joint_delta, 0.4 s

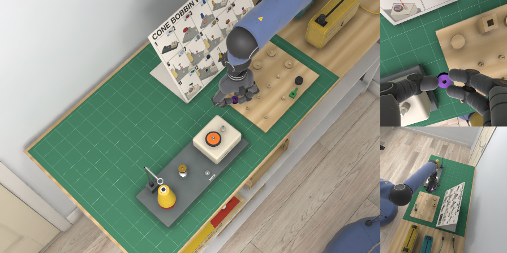R joints 108 38 -121 104 -69 7 -67, 769 -248 937, 2 -3 -100, -75 -66 0, 14, tips 0 -20 158, 15 17 160, -15 16 160. Torso joints 716. Base. Camera 603 506 2366, 18 -39 -90, -95 -30 -6

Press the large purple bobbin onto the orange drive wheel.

R521399519462474545780486t500507496i500492495m500492496 B500500500
